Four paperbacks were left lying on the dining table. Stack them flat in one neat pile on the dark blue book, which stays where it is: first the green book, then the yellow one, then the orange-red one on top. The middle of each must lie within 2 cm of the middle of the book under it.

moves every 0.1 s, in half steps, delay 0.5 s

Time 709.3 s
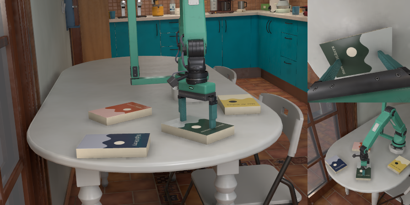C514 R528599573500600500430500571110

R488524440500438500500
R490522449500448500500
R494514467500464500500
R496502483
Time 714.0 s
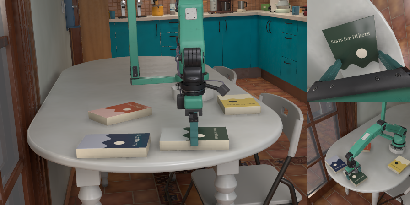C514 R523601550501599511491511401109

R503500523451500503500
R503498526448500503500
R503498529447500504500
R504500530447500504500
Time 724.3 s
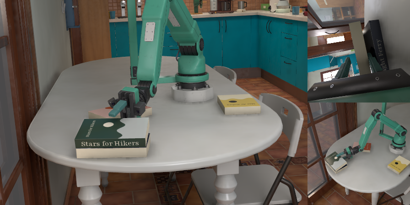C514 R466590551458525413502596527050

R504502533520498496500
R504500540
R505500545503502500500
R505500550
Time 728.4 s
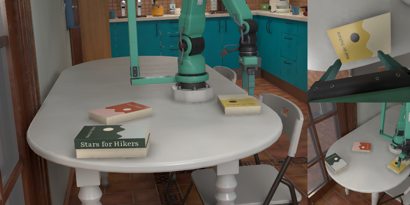C514 R581591641500600500502500600110

R500544500
R500542500
R500534500
R500526500
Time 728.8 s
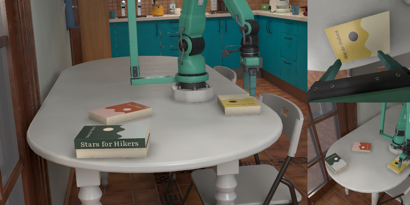C514 R582591642500600500501500600110

R500520500
R497516497500498500500
R489514486500490500500
R476516468500480500500
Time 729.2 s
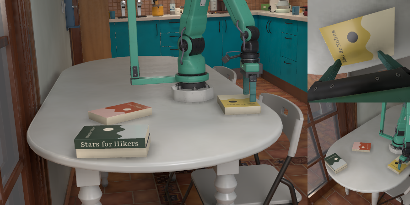C514 R582597642500600500501500600110

R457516440500466500500
R439516418500452500500
R428516401500442500500
R422516394500438500500
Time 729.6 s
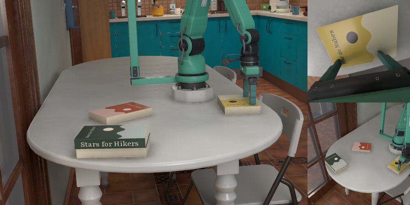C514 R582599642500600500501500600109

R418516389500436500500
R417516387500436500500
R417516387500436500500
R417516387500436500500
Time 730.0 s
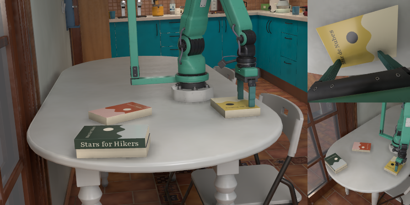C514 R576599633500600500483500599109

R418516386500436500500
R417516387500436500500
R417516387500438500500
R418518389500436500500
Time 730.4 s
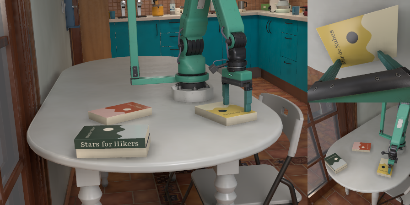C514 R565599616500600500452500588109

R419518391500436500500
R418520389500436500500
R419520391500436500500
R419520393500438500500
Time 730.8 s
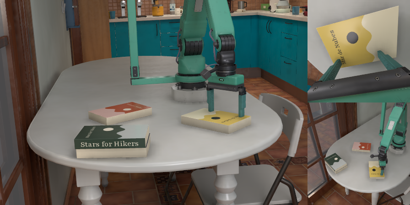C514 R553599598500600500425500567109

R428522404500444500500
R439520421500452500500
R458512449500468500500
R477502472
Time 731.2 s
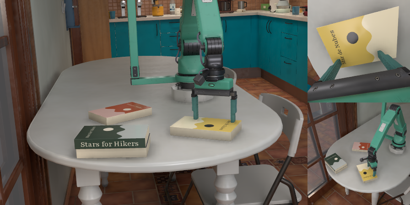C514 R541599581500600500408500538110

R488486489500492500500
R495472494500494500500
R495468491500480500500
R494474487502460499500
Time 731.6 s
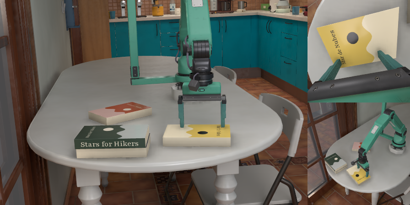C514 R530599566500600500401500511110

R492486478504434499500
R491492474506412498500
R489494468507396497500
R488494466506390495500
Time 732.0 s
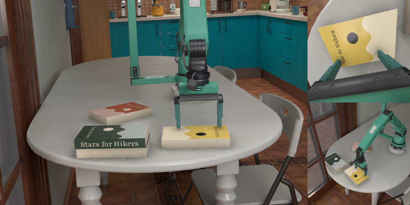C514 R528597564500600500400500505110

R488494466506386495500
R489492465507386492500
R489494465507386492500
R489494465508388491500
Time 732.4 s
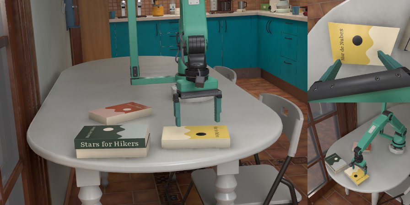C514 R527595561500600502404501471110

R489494470505402491500
R491496476504420492500
R495496484503446495500
hold
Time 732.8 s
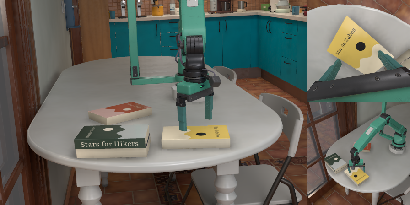C514 R525594555500600506437505422110

hold
hold
R500500500
hold
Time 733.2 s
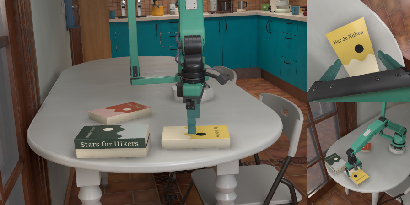C514 R524593551501599510487510401110

R500504500
R503518500
R506534501
R505542503
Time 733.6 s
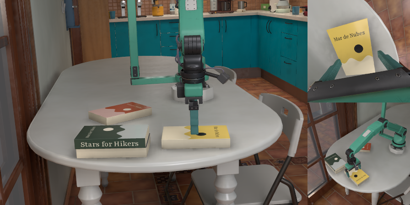C514 R524593550501599511492511401110

R505540506
R504528517
R503520526
R503516523
R501518514
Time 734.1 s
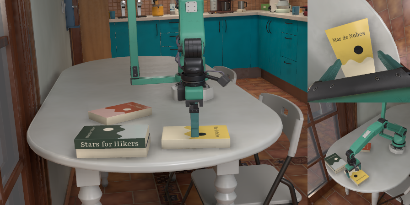C514 R524596550501599511492511401110

R501522507
R501526504500500500500
R501528507
R500528510500500500494
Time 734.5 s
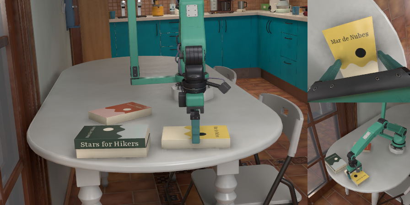C514 R525600553501599511492511401110

hold
R502526512
R500526513
R501526514497500500500
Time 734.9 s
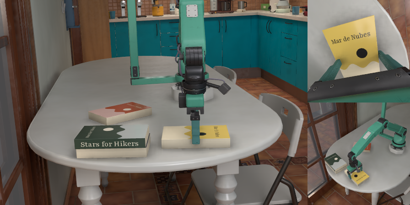C514 R525601553501599511492511401110

R501524514493500501500
R501522514488500502504
R500516513480500501504
R501512514476500502500
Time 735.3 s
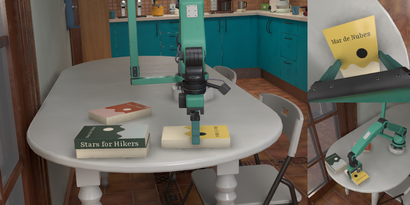C514 R525601553501599512492512401110

R501508514466500502500
R501504517461500503500
R501500520454500504500
R502500522451500503500
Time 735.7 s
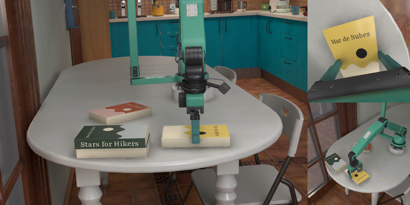C514 R525601555501599511492511401108

R502498524448500503500
R501498527447500504500
R503498529446500503500
R502500532444500504500
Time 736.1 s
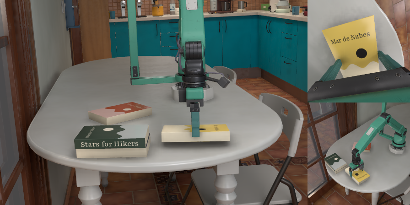C514 R525598556499600493492493401108

R504502533446500503500
R502502534446500503500
R503504536447500504500
R503506536447500504500
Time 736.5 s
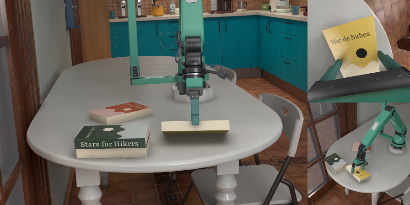C514 R525594558498595470493470405108

R503508536448500503500
R503510536448500503500
R503512536451500503500
R505512537456500502500
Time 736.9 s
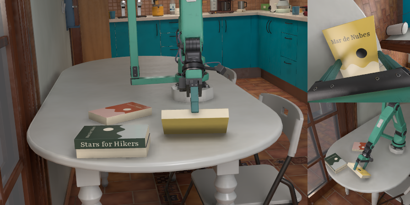C514 R525590563496581441494441420107

R504508540477500500500
R504502543504500499500
R505500547532500498500
R504496553549500497500
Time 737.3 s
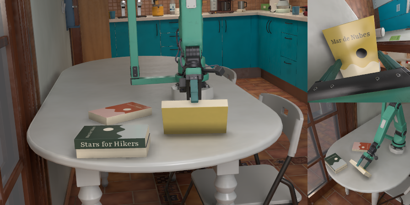C514 R526588568495563422495422437107

R504494553557500495500
R504492553563500495500
R504490553565500494500
R504488553566500496500
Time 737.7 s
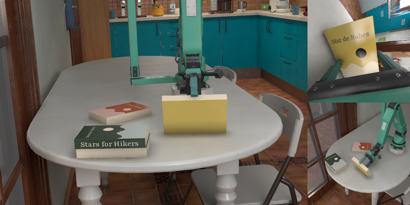C514 R526586573494553415496415447105

R505488550566500496500
R504486546566500496500
R504482540566500496500
R504478533566500496510
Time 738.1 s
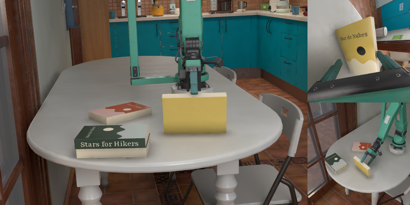C514 R527584579495571430494430429104

R501470514563500495500
R501464494559500496500
R499464460549500497495
R495468437539500497500
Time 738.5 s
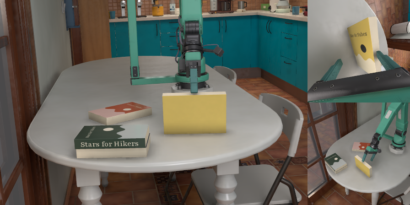C514 R527580586497590456493455411103

R495480443
hold
hold
hold
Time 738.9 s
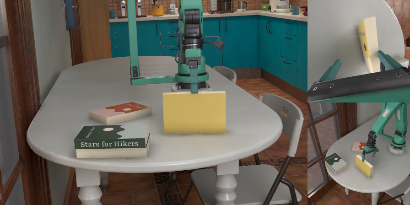C514 R527575587499599489492489401110

hold
hold
hold
hold
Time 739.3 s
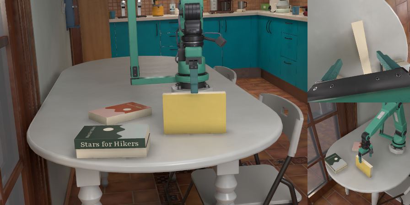C514 R527573580500600500492500400102

R500512487500500500483
R498524476500502500470
R500542474
R500552484500500500467
